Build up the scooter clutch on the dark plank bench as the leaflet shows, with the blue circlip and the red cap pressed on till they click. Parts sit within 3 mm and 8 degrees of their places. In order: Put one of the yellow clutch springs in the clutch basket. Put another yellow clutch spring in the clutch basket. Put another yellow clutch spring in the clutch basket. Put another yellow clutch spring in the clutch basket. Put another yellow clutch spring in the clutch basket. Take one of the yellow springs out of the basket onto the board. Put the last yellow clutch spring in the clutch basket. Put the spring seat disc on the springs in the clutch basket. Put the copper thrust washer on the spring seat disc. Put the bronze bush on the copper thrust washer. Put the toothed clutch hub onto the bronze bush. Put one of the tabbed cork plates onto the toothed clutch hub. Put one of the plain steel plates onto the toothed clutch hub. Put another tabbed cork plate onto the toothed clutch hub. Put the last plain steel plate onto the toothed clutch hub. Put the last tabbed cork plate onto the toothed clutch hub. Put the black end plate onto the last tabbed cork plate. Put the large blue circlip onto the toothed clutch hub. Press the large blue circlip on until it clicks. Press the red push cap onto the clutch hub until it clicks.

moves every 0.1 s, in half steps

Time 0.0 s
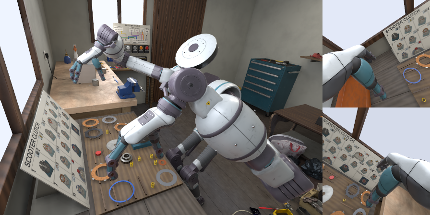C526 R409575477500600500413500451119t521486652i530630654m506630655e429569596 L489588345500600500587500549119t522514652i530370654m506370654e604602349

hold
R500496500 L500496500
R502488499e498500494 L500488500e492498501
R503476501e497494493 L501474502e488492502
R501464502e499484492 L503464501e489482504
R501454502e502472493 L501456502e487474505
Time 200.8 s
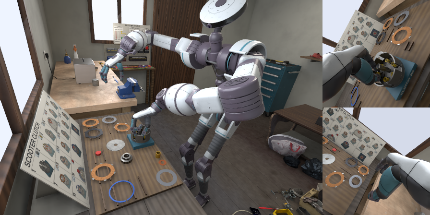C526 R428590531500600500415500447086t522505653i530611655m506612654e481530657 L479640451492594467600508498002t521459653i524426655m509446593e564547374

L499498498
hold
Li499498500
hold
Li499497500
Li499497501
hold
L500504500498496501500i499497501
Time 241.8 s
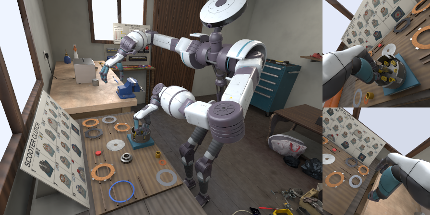C526 R428590531500600500415500447086t522505653i530611655m506612654e481530657 L484638451508596473585508553000t522454653i524429655m509446593e561572380

hold
hold
L500502500
L499502503
hold
L499502503i499499499
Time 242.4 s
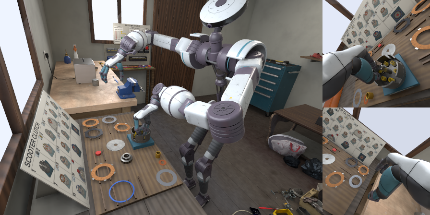C526 R428590531500600500415500447086t522505653i530611655m506612654e481530657 L484638451508596473585508553000t522454653i524429655m509446593e561572381

L501502504
hold
hold
Li500501500
hold
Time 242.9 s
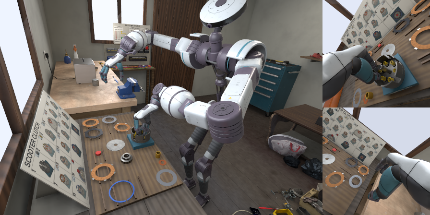C526 R427590531500600500415500447086t522505653i530611655m506612654e481530657 L484638452508596473585508553000t522454653i524428655m509446593e560572381

hold
hold
Li500501500
L503500501
hold
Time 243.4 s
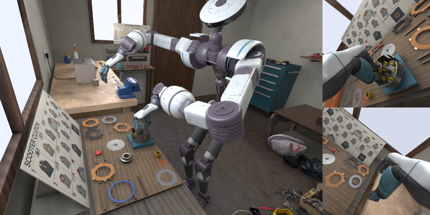C526 R427590531500600500415500447086t522505653i530611655m506612654e481530657 L485638452508596473585508553000t522454653i524429655m509446593e560572381

L503502503
hold
L503502503
hold
hold
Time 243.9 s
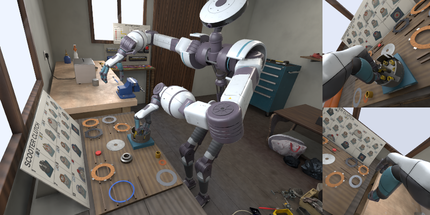C526 R428590531500600500415500447086t522505653i530611655m506612654e481530657 L485638453507596473585508553000t522454653i524429655m509446593e560573381

hold
L500502500499506498500
L502502499499514498500
L504502499500518500500
L504502499502518499500
L501502497502518499500
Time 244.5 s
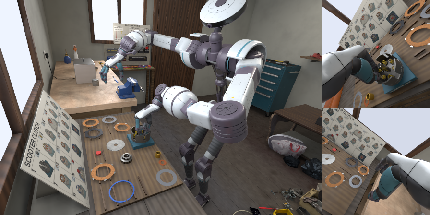C526 R428590531500600500415500447086t522505653i530611655m506612654e481530657 L486638452505596472590508543000t522454653i524429655m509446593e563571379

L501500497502516499500i500500501
L501502497500510500500
hold
L500502500i499499500
Li499500500
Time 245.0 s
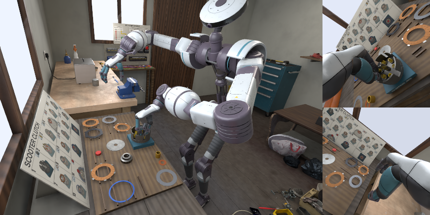C526 R428590531500600500415500447086t522505653i530611655m506612654e481530657 L486638452503596472593508536000t522454653i524430656m509446593e566569377

hold
Li499498500
Li499499499
hold
L499502496
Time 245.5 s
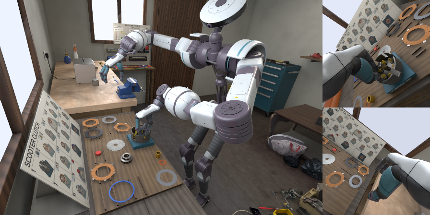C526 R427590531500600500415500447086t522505653i530611655m506612654e481530657 L486638452503596472593508536000t522454653i524429655m509446593e566570377

L497502497
L495502498
L495502498e499492498
L495500498
L493500498
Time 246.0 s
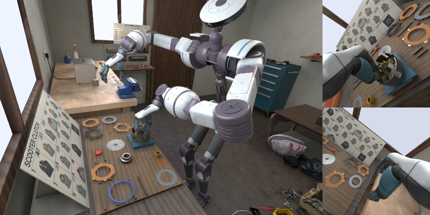C526 R427590531500600500415500447086t522505653i530611655m506612654e481530657 L485638452503596472593508536000t522454653i524428655m509446593e565568377

L493502498
L493500498i500500501
hold
L497502499
L499502498
